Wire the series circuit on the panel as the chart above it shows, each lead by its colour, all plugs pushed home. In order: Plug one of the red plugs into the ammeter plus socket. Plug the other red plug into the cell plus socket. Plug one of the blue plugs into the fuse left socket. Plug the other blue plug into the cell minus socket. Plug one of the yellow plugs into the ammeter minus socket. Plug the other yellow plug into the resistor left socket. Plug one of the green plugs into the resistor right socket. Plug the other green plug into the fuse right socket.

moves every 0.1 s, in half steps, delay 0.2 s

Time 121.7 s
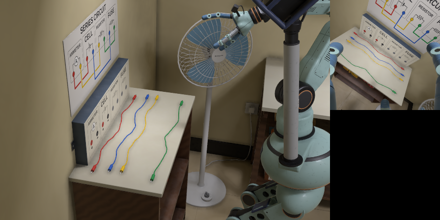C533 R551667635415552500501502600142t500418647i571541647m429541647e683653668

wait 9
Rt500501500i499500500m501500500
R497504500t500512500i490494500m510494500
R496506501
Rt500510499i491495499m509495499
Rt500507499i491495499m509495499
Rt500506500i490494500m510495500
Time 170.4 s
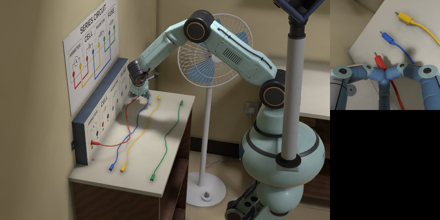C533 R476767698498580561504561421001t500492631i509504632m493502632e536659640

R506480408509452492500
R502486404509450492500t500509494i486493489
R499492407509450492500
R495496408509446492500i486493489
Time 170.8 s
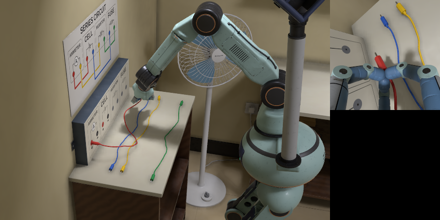C533 R478761675480576562535564432001t500492631i509504632m493502633e543645627

R494498412510446493500
R491502415509448495500
R488504415510448496500m516492487
R486504416510448496500
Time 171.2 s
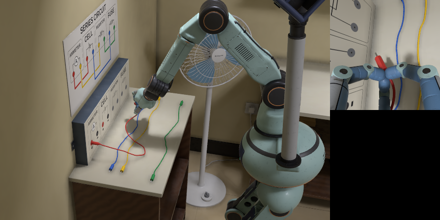C533 R476760658462573556559566454001t500492631i509504632m493503633e546642621

R485502418511446497500
R481504425511450497500i485493488
R476506432510454499500
R472506439508460500500
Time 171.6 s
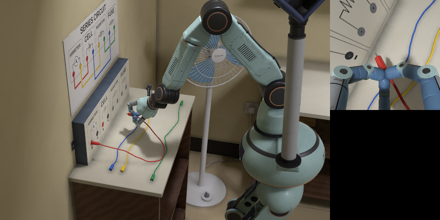C533 R473761639444570544573567487000t500492631i509504632m493502633e548640615

R467506448508464500500
R460508458507468502500
R455510471504474502500
R455508485503484500500
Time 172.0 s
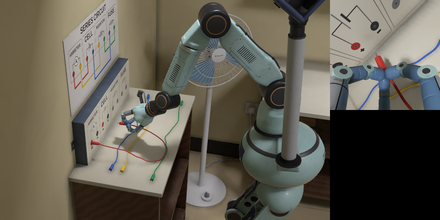C533 R466762625433568531574566514000t500492631i509504632m493502633e546642611

R463506496503492500500
R479504501
R493502501
R500498500499500501500
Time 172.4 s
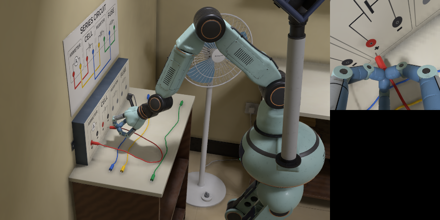C533 R457764622430567526572566524000t500492631i509504632m493502633e542646611

R500498500
hold
R500500500501500501500
R497500503504500504500
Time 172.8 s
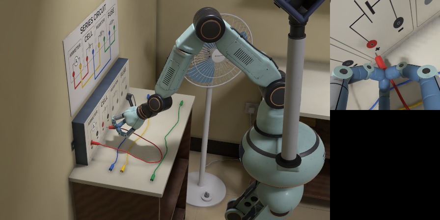C533 R456764622430567525571566523000t500492631i509504632m493502633e542646612

R491498505505500509500
R490496507507498513500
R491496508508498512500
R491500505504500507500
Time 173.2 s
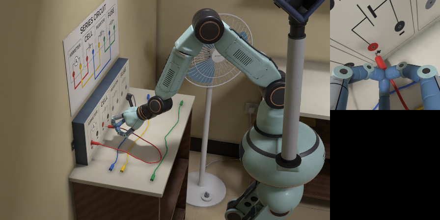C533 R455763623427562527568569526000t500492631i509504632m493502633e541647611

R490502501
R490502501
R490504501
R493502501
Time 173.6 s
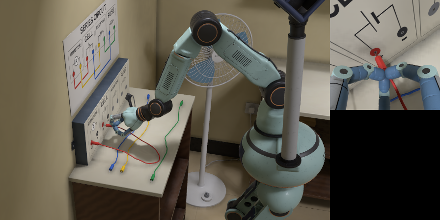C533 R453763624424558528565571528000t500492631i509504632m493502633e539649611

R493500501t500509494
R491498503
R489500503
R489500503
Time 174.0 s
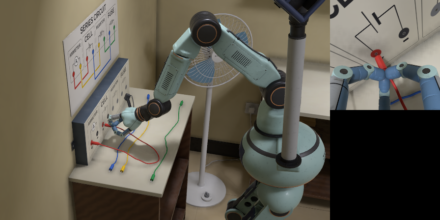C533 R452763624424558528565571528000t500492631i509504632m493503633e539650611

hold
hold
hold
R490502501t500510493i484492487m518491485
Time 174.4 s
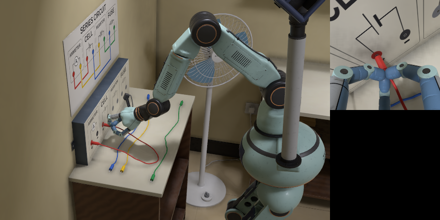C533 R451763625424558528565571528000t500493631i509504633m493503633e538650612

R486502502t500511492i483491485m519490483
R483500505i482491485
R480500505
R477502505t500511492
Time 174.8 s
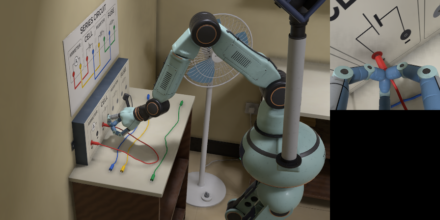C533 R451763625424558528565571528000t500493631i509505633m493504633e538650612

R482504504
R479502504
R477502505
hold
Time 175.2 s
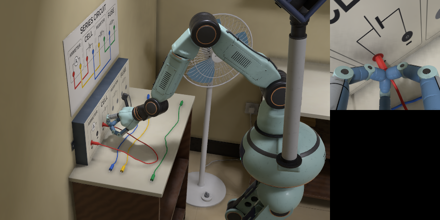C533 R449763625424559528565571528000t500494631i509505632m493504633e538651612

R480502505i482489485
R484502504
R489502503
R490502504
hold
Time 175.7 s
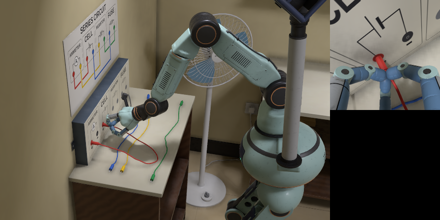C533 R449763625424559528565571528000t500494631i509506632m493505633e538651612

hold
R491502503
R496500501t500510492
R499500501t500505495i488493489m513492488
R500502500t500494500i499499497m500500496
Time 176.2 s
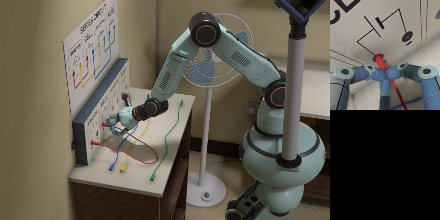C533 R449763625424558528565571528000t500494631i509505633m493504633e538651612

R503502500t500488501i507504499m491505499
R509500497t500488502i509506501m489507500
R519490493501496499500i509506502m489507502
R527482491506490497500i504503501m495503501
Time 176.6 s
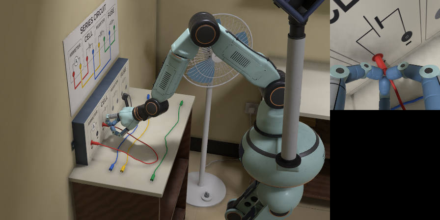C533 R450764625424558528565571528011t500485632i512506631m489506631e538650612

R529480487509482495500i501501500m499501500
R526484484510476493500
R523486484513468493500
R520488481517462492500
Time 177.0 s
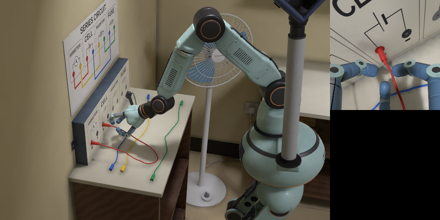C533 R456760622423559523563568538024t500480633i518510633m482510633e542646612

R519488479519458491500
R515490478520452492500
R512492478521450493500
R510494479521448493500
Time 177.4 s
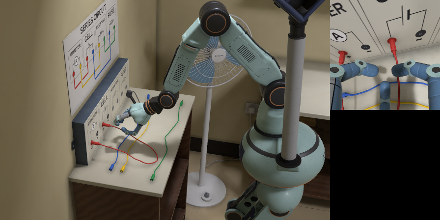C533 R460757617422562508552557564024t500480633i518510632m482510632e546641614

R509494478523448495500
R508496479523448498500
R506496478521446499500
R505498479521448499500
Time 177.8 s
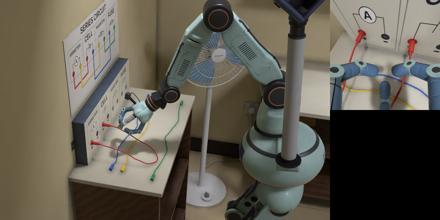C533 R463756611425565487519539590024t500480633i518510632m482510632e550638618

R503498477521448502500
R503498477521446502500
R502498479521448502500
R502500479521448505500
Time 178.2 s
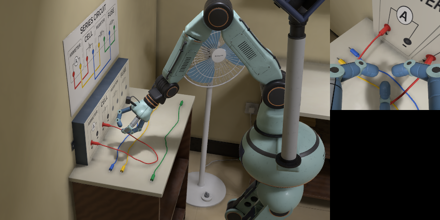C533 R464756606432568472486525596024t500480633i518510632m482510632e550638620

R501500477520446506500
R501502477518446507500
R502504476518446507500
R502504476518446510500
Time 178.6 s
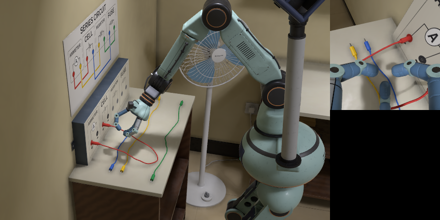C533 R464755601443571459448508585024t500480633i518510632m482510632e549639622

R499504476517446512500
R499506476515448510500
R498510474515448510500
R496512476515448513500
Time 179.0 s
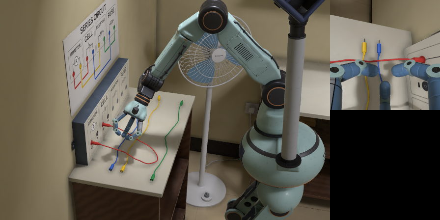C533 R465757595459574447416491553024t500480633i518510632m482510632e545643622

R496514476512448513500
R495516474511452512500
R492520474511456512500
R492524474508460512500
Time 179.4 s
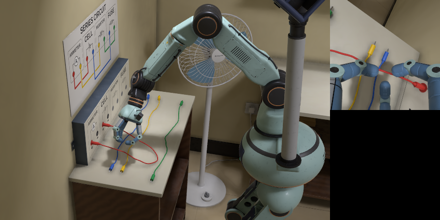C533 R464760589473577442404478516024t500480633i518510632m482510632e540648621

R491530476507466510500
R488534478505472509500
R486538480503480506500
R486538486501488504500
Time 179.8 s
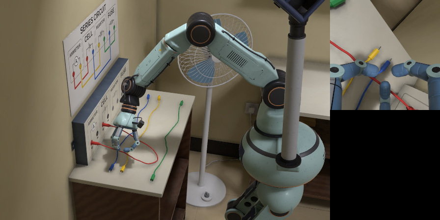C533 R463766585482579441405471491024t500480633i518510632m482510632e536654620

R492524491
hold
hold
hold
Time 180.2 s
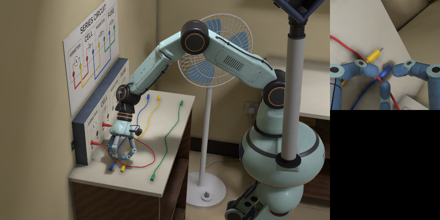C533 R461772582485579440406469482024t500480633i518510632m483510632e531661618

R509482489500506500500m500499501
R515470475500512500500
R501484460500514500500
R480508459500514500500m501500500
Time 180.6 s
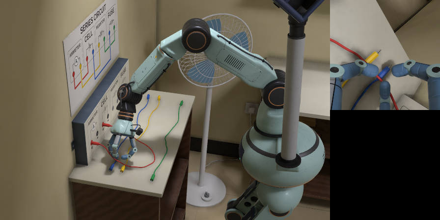C533 R462768579482579441406469487024t500480633i518510632m482510633e533656616

R467528477500510500500
R463540502500506500500m501500499
R470538512
R478528512500498500500
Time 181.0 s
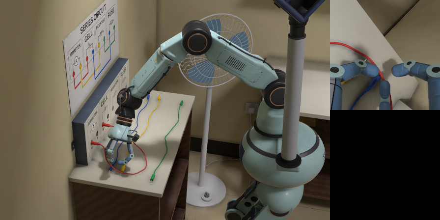C533 R457772574478579443405469494024t500480633i518510632m483510633e532659613

R490518515500492500500m500501500
R501508521500488500500
R505502523500486500500
R507502521499488501500m499500500
